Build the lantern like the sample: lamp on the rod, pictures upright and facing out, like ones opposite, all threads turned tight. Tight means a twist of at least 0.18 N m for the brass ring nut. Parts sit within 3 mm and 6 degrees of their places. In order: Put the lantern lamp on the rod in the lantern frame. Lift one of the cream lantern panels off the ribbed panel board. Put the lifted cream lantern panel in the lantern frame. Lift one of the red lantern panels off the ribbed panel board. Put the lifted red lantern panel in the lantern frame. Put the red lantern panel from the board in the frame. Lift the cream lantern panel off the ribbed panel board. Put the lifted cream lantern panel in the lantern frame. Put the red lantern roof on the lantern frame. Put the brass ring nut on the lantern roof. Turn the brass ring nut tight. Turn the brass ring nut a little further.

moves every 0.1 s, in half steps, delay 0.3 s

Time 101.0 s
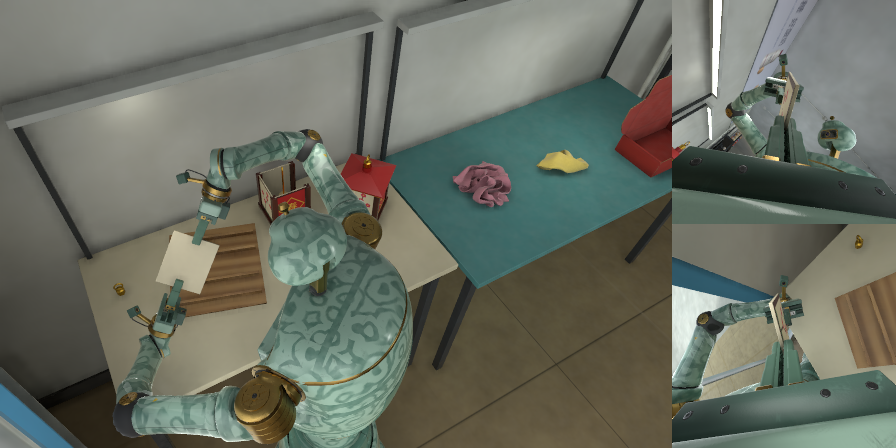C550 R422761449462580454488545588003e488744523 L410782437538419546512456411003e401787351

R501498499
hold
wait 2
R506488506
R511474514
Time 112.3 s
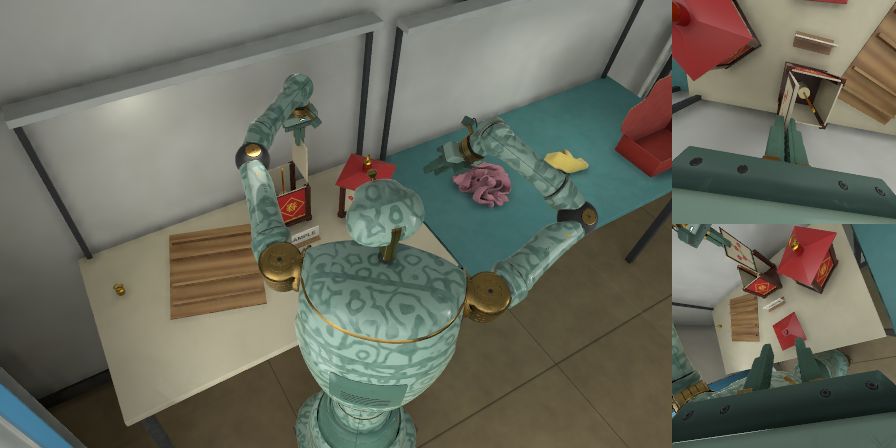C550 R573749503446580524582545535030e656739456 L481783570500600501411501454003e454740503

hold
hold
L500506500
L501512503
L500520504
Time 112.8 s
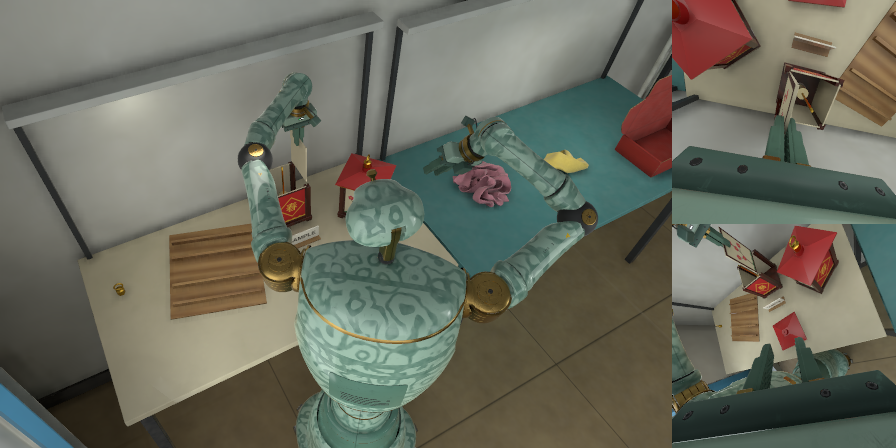C550 R573749503446580524582545535030e656739456 L480783570500600500412500453003e454740503

L500522504
L501520503
L500516500
L501512498
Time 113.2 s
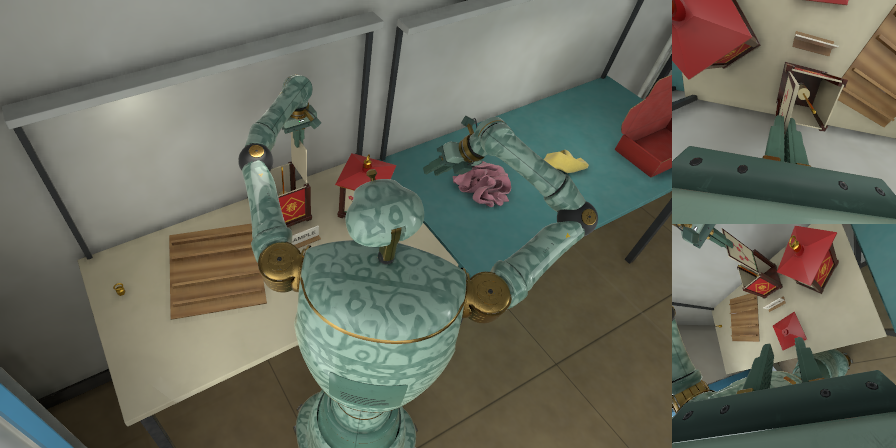C550 R573749503446580524582545535030e656739456 L480787571500600500412500453003e455741504

L501508498498500499500
L500504500
hold
hold
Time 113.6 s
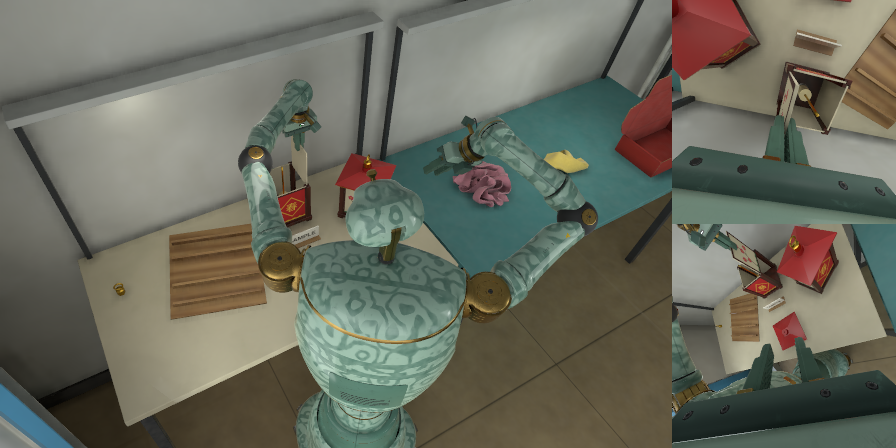C550 R572749503446580524582545535030e656739456 L480790571501600500412501453003e454743504

L499498497
hold
L501500498
L501510498
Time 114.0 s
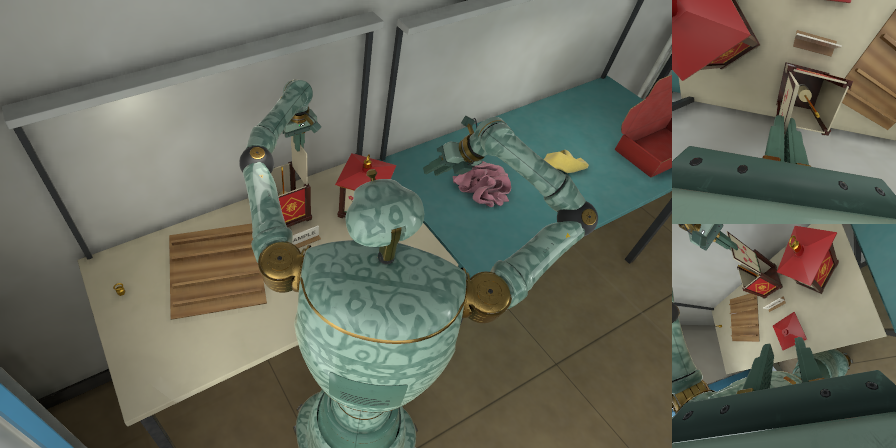C550 R573749503446580524582545535030e656739456 L481790572501600500412500453003e455744504

L501522498e493504497
L499544497501500498500e487514499
L499566497
L499580497
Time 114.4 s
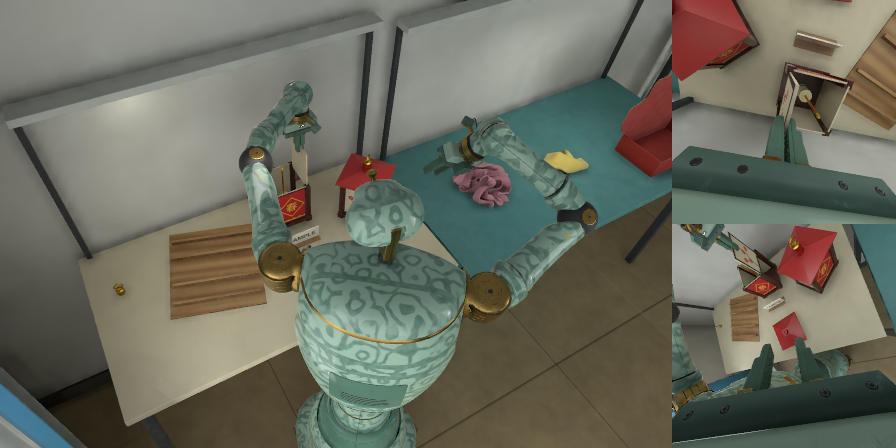C550 R573749503446580525582545535030e656739456 L481793571500600500412500453003e454744504

L499592497
L501588498
L501586498
L501566498
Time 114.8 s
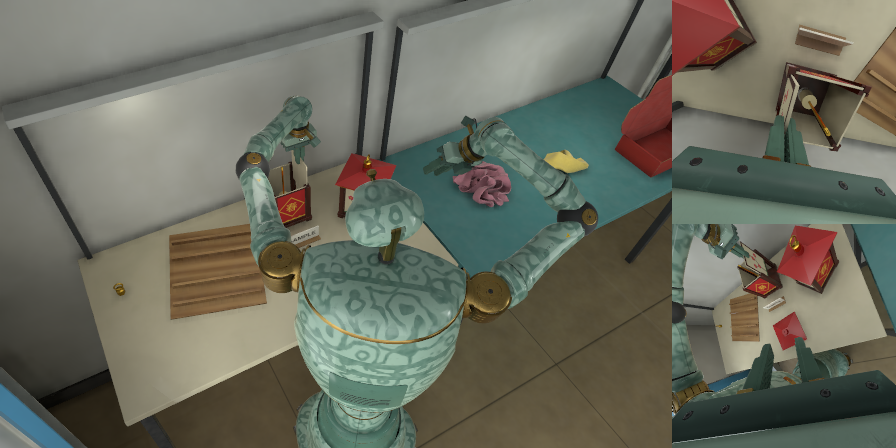C550 R572749503446580524582545535030e656739456 L480809571502600500412501453003e451752504

L501546498
L501526498
L501512498e502500501
L501504498
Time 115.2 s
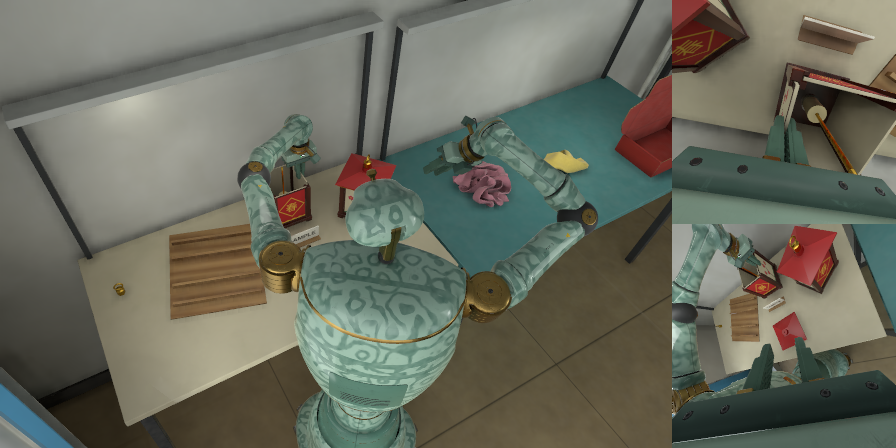C550 R572749503446580524582545535030e656739456 L481823571501600500412501453003e452759505

hold
hold
L501502498502500501519
hold
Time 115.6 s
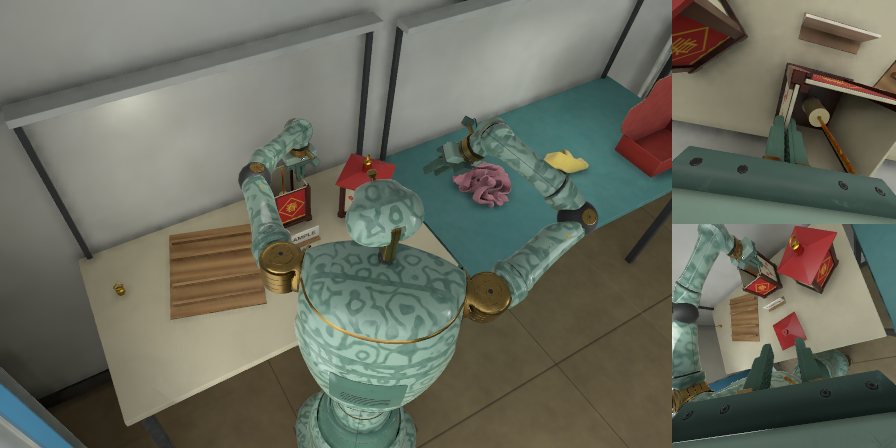C550 R572749503446580524582545535030e656739456 L481826571501600500412501453003e452760505

hold
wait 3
L500490500
L500478500
L500456500
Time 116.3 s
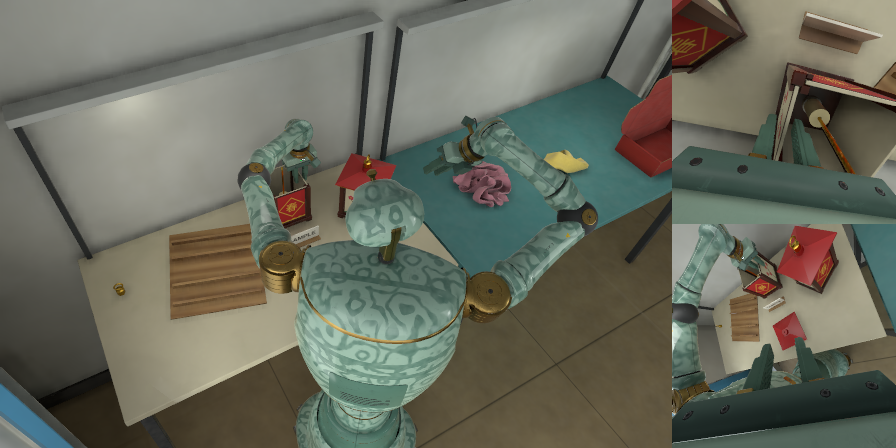C550 R573749503446580524582545535030e656739456 L481826571501600501412501453022e452760505

L500440494500498500530
L508430480
L516436461
L530456432498498499500
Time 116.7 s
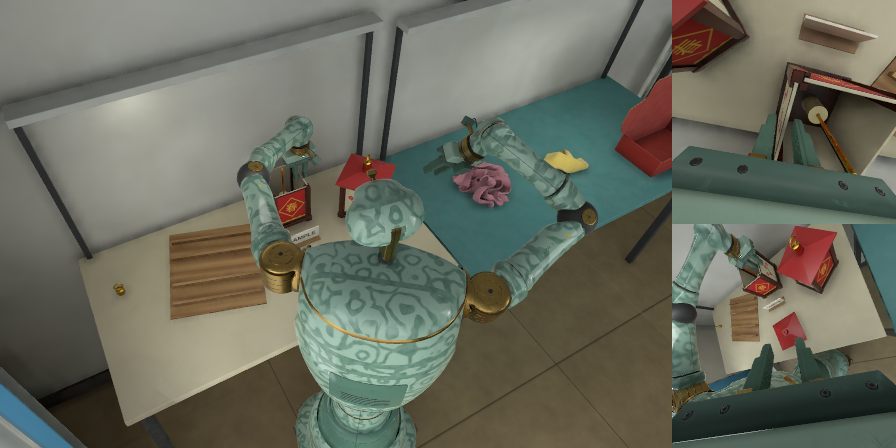C550 R573749503446580524582545535030e656739456 L481821571501600501412501453022e451758505

L542482405497494501500e448466470
L547504387497494501500e451474471
L549518382498494499500e462486478
L551530383498494499500
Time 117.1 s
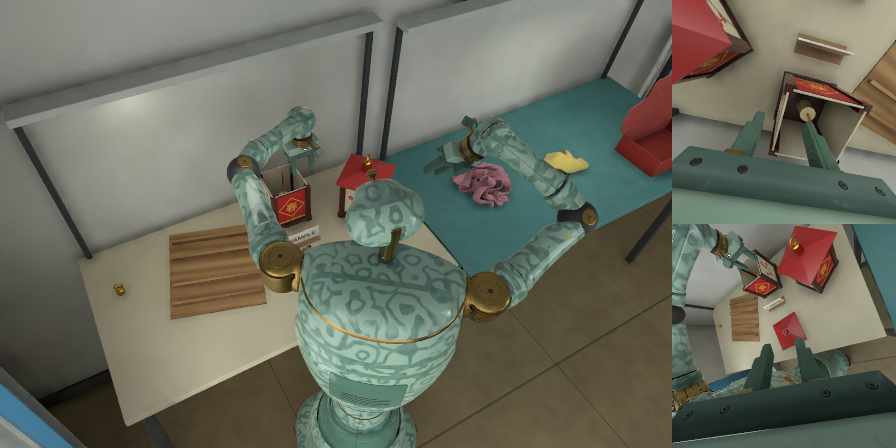C550 R573749503445580524582545535030e656739456 L484809563501600501412502452052e444750501

L550538384498494499500
L549544386498494499500
L549550386496494500500
L548556390496496500500
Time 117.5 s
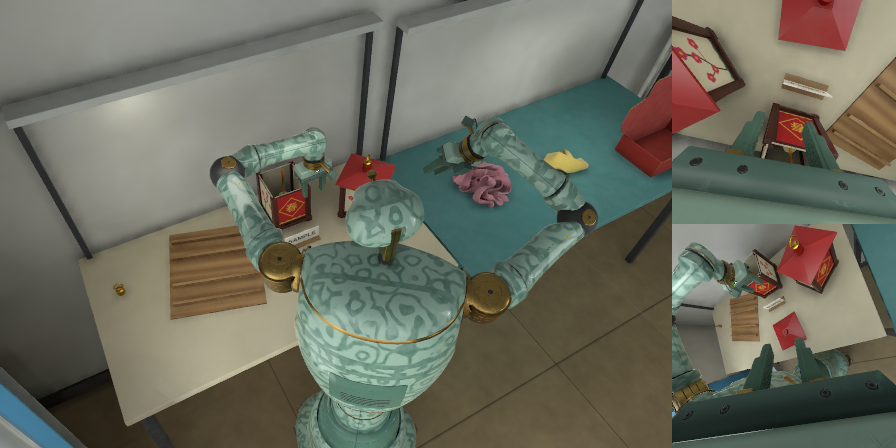C550 R573749503446580524582545535030e656739456 L494812539500600502415501448052e435747496

L547564392498496499500
L543564401498496499500
L537560411498496499500
L528548433498496499500
